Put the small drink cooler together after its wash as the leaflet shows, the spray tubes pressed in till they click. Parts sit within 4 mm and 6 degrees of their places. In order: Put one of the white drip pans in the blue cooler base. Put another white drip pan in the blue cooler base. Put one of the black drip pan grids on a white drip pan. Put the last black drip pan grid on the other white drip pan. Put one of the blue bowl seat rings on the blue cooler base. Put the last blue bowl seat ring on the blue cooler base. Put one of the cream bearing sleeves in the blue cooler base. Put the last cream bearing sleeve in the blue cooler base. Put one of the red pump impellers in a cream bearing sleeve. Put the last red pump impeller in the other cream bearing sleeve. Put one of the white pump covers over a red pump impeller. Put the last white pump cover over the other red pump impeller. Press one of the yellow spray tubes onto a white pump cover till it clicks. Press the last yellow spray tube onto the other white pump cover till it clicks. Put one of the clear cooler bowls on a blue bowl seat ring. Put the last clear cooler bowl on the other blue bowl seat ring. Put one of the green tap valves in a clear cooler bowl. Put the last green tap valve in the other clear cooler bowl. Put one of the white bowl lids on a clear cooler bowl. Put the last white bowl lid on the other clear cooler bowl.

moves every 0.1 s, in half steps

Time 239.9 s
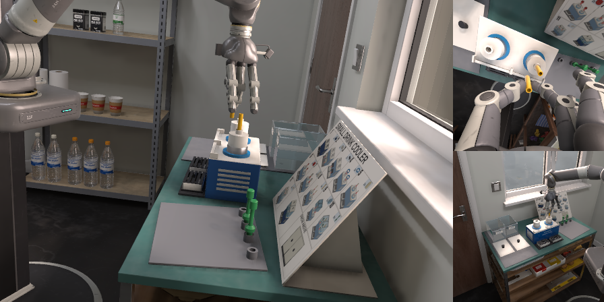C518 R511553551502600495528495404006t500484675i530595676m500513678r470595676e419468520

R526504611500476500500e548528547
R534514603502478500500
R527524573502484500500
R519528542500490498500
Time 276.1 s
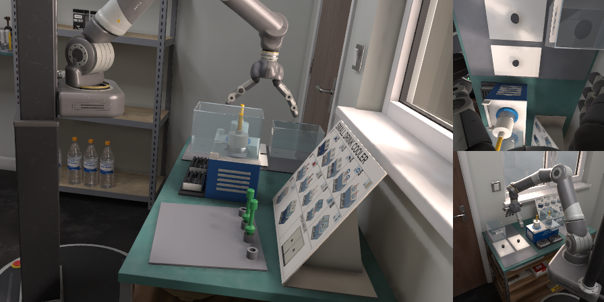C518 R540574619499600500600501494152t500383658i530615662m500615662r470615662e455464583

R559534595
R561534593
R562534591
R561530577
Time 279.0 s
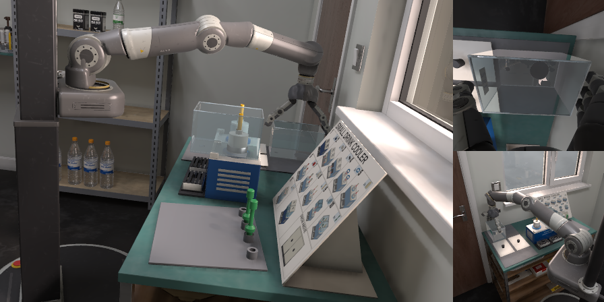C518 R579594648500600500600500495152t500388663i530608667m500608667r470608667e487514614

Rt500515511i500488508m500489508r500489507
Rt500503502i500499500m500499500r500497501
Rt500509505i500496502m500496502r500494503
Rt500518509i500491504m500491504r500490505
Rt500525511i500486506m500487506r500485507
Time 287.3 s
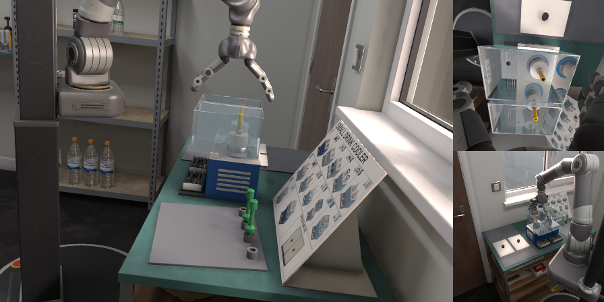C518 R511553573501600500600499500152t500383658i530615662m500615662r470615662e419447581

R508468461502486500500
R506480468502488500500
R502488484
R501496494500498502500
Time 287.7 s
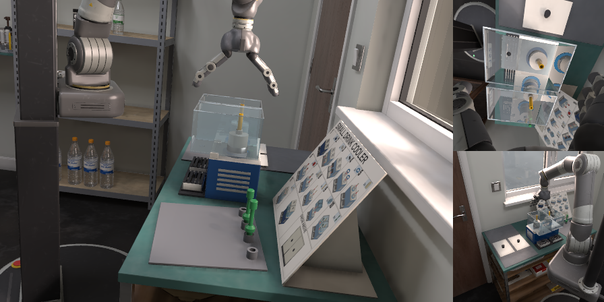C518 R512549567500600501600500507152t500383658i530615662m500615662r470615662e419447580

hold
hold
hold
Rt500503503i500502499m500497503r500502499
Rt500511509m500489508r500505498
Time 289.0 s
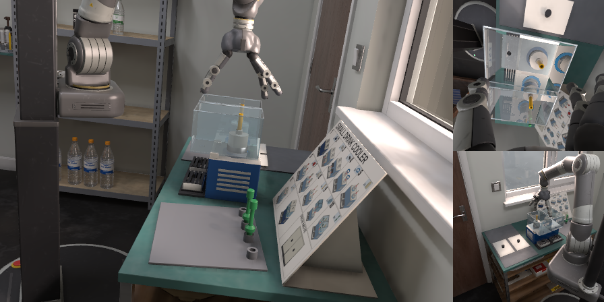C518 R512549567500600501600500507152t500409676i530625657m500589678r470625657e420447579

R508486450502480499500t500512500m500488500
R512490425502472500500t500510499m500489499
R517496407501464502500t500508499m500489499
R518500403503460503500t500507500m500488500e526528436
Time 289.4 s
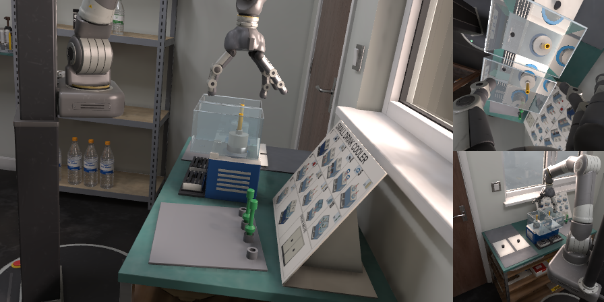C518 R514547552499600503596500528127t500423676i530625657m500573678r470625657e423450572

R517500399504460501500t500506500m500487500e525532432
R517500399504460501500t500507500m500487501
R516502401502460500500t500507499m500487500
R519504400501460502500t500508499m500488500
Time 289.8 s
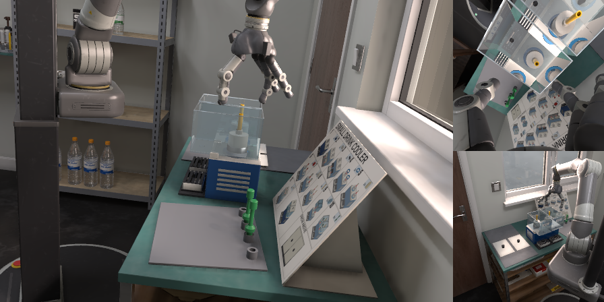C518 R518547529497600505582499557103t500431676i530625657m500557678r470625657e429458558

R517506399501460502500t500509500m500488500
R517510399501460502500t500509500m500488500
R516516401500460502500t500510500m500488500
R517524405500462502500t500510500m500488500
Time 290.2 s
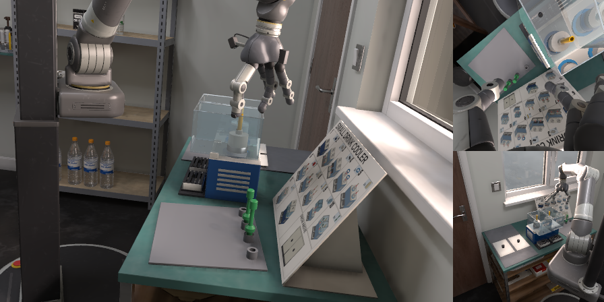C518 R521549509494600506564500577082t500439676i530625657m500544678r470625657e438470546

R517534414500464502500t500510500m500488500
R513552431500470502500t500510500m500488500
R510570453500480502500t500512500m500490500e521554466
R505586470498488500500t500512500m500495500
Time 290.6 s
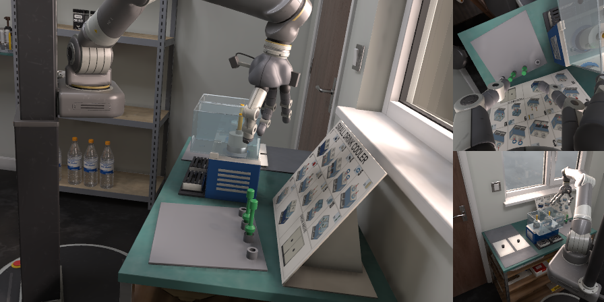C518 R525561491490599505541499591053t500452676i530625657m500528678r470625657e446484537

R502596482498492500500t500512500m500496500
R502596490t500512500m500498500
R502586492498496500500t500512500
R501564494t500501500m500498500
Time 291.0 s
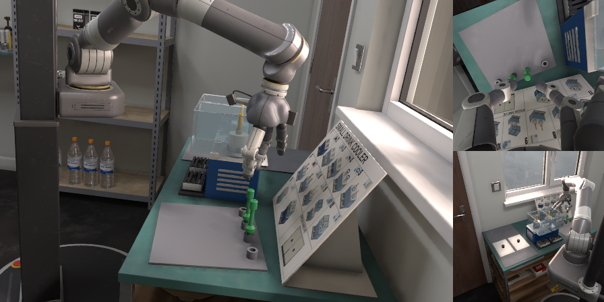C518 R525579488489599504538500593037t500464676i530625657m500525678r470625657e448492532

R500540498t500505498i500497503m500490497r500497503
R500522500500500498500t500504500i500500501m500501500r500501500
R500508500m500503500
Rt500504500i500501499m500505501r500501499
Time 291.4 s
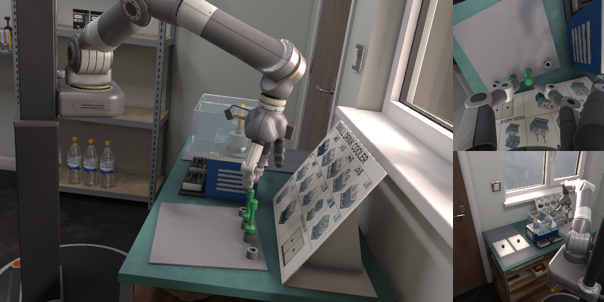C518 R525588487490599504537500593029t500470676i530625657m500523677r470624657e449494531

Rt500503499i500499500m500494498r500499500
R500500500t500511497i500497502m500481494r500496503
Rt500503499i500502498m500497499r500501499
Rt500499501i500503497m500508503r500503497
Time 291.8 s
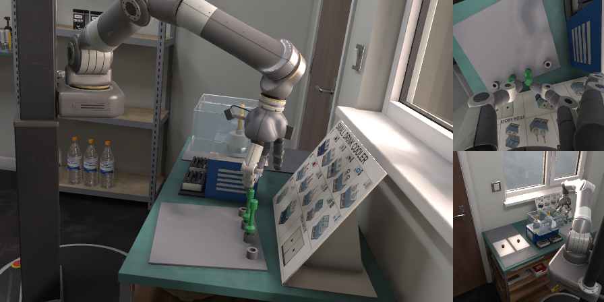C518 R525588487490599504537500593012t500477674i530618663m500512674r470618663e448494531

Ri500503497r500503497
Ri500503497m500507502r500505496
Ri500507494r500503497
R500502500
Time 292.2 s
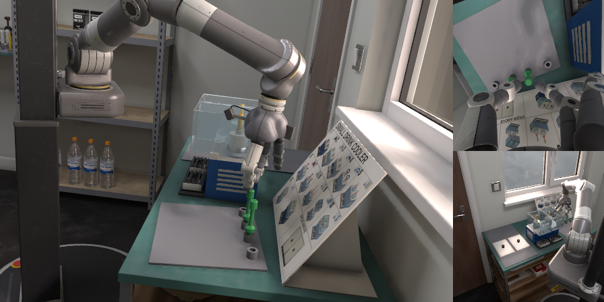C518 R525588487490599504537500593027t500474676i530618663m500524678r470619662e448494531

R500512500i500508493r500505496
R500524500i500504497r500503497
R502528500
R500526500r500505496
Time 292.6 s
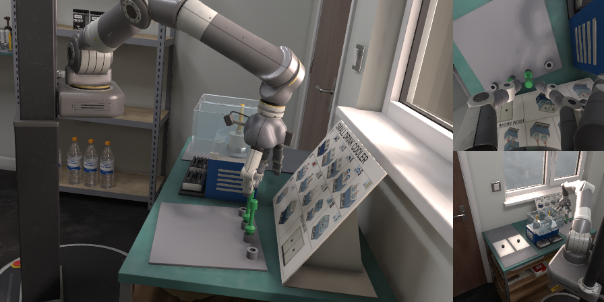C518 R525592487490599504537500593027t500474676i530624657m500524678r470617664e449496530

R500516502r500508493
R500504500r500509492
Rr500505496
Rt500504500m500496500
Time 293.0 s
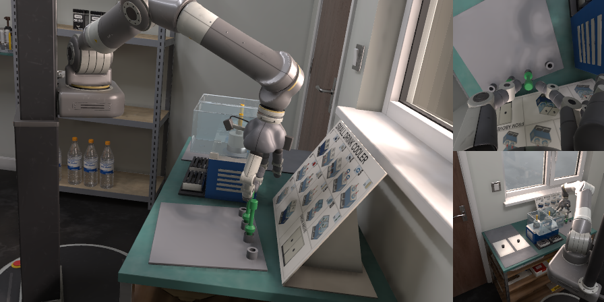C518 R525594487490599504537500593027t500474676i530625657m500524678r470623659e449497530

Rm500495500r500502498
Rt500504500m500495500
Rt500504500m500495500
Rt500504500m500495500
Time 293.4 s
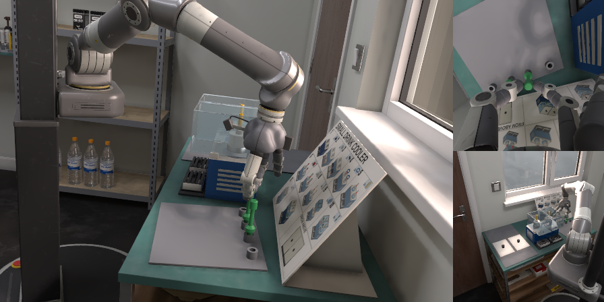C518 R525594487490599504537500593019t500477676i530625657m500520678r470624657e449497530

Rt500504500m500495500
Rt500501500m500498499
Rt500503499i500496503m500493497r500496503
Rt500505498i500493506m500491496r500493506
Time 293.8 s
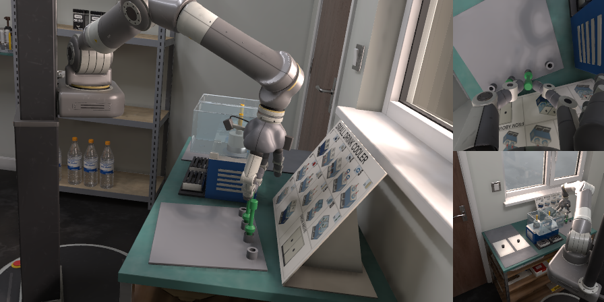C518 R525594487490599504537500593014t500479676i530622659m500517678r470622659e449497530

Ri500492506r500492506
Rt500506498i500492506m500491497r500492506
Ri500492506r500492506
Ri500492505r500492505
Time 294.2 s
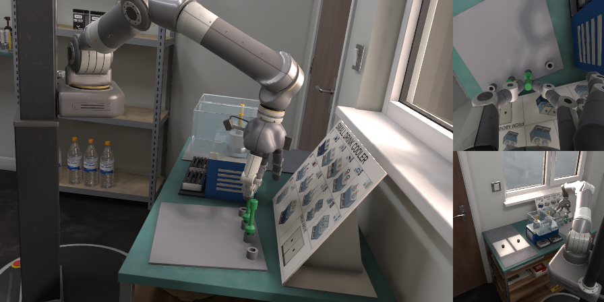C518 R525594487490599504537500593013t500480676i530613666m500517678r470612667e449497530

R500496500i500492505r500492505
R500476500i500492505r500492505
R498452501i500492505r500492505e491482504
R495428505500498500500i500492504r500492505
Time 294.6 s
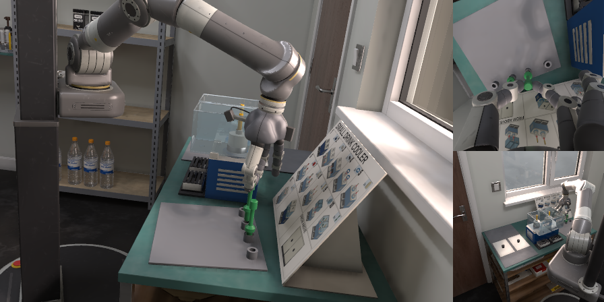C518 R525587487490599504536500593013t500480676i530603672m500517678r470602673e448495530

R490412506i500491504r500492504
R487396509500496500500
R482388516500494500500
R471390526500490502500
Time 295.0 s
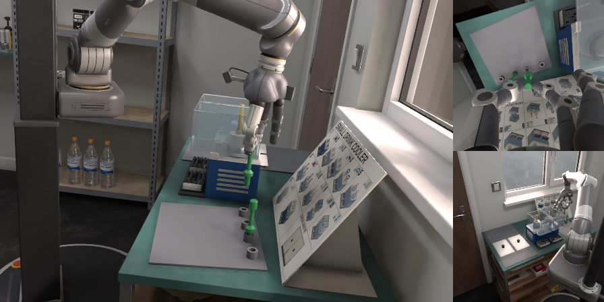C518 R522563490491600503533500595013t500480676i530595675m500517678r470596676e444484535

R462398538501488502500e457436531
R454410555502484500500
R446422569502478500500
R447426582501476502500
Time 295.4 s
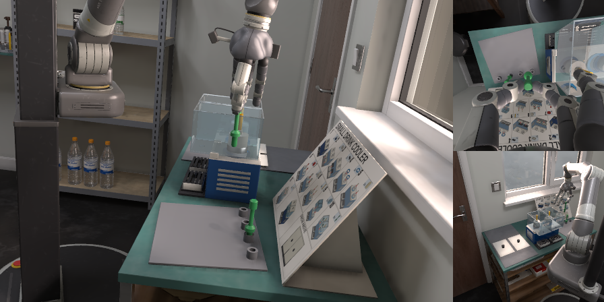C518 R512546501491600502521500598013t500480676i530595675m500517678r470596676e432467544

R452428585500476502500
R458430588500476502500
R459434591501476502500
R460448597503474503500
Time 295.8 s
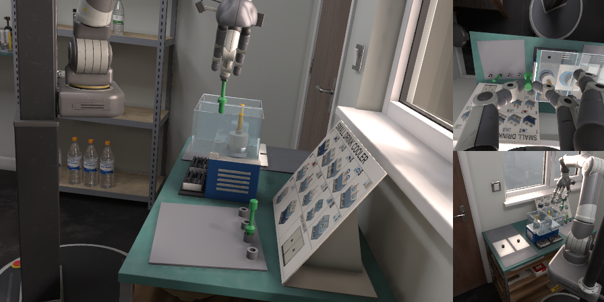C518 R501529522490600499500501600013t500480676i530595675m500517678r470596676e420453561

R459468601501472502500e451462572
R458496597501474502500
R461522583502478500500
R474554553502484500500
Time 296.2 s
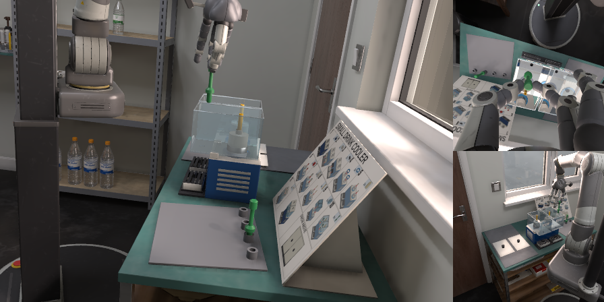C518 R493530542490599497482501598013t500480676i530595675m500517678r470596676e409445578

R487580526
R496600507
R500604502
R500582502
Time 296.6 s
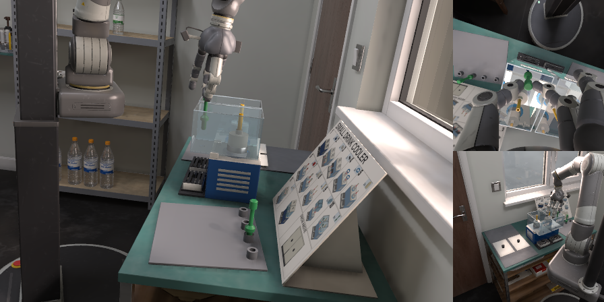C518 R492551544489599498480500598013t500480676i530595675m500517678r470596676e411446575

R500554500
R500528500
R500512500
R498504500500498500500
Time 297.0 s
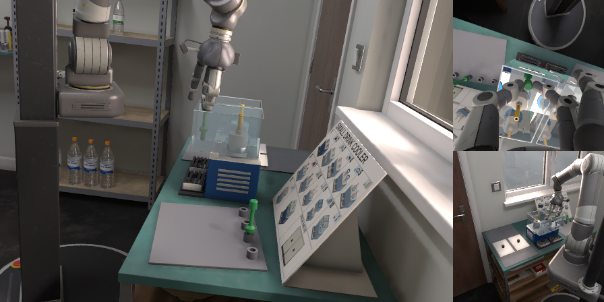C518 R492557544490599498480500598013t500480676i530595675m500517678r470596676e413447572

R498500500
hold
hold
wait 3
R502512500
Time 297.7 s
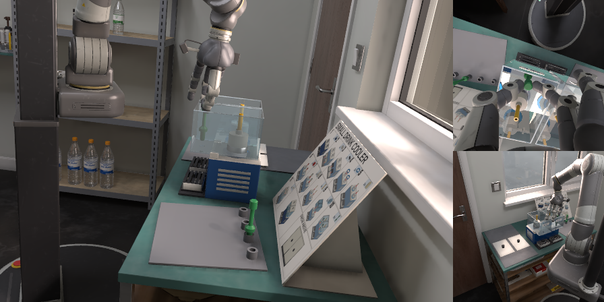C518 R492557544489599498479500598013t500480676i530595675m500517678r470596676e413447572

R502524500
R502520500
R500510500e501504486
R500504500e501504488
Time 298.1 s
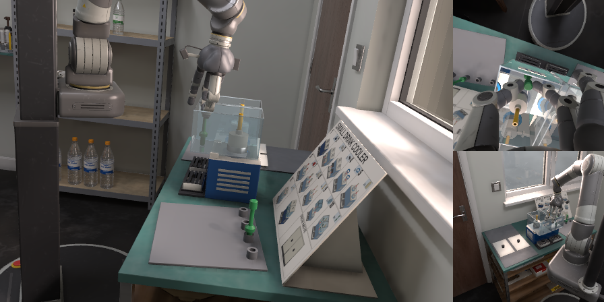C518 R492561544489599498479500598013t500480676i530595675m500517678r470596676e414448569

R500506500
R500508500
R500508500
R500506500
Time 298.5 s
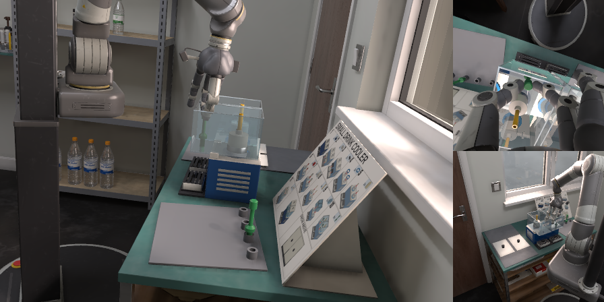C518 R492563544489599498479500598013t500480676i530595675m500517678r470596676e414449568

hold
hold
hold
hold
R500506500
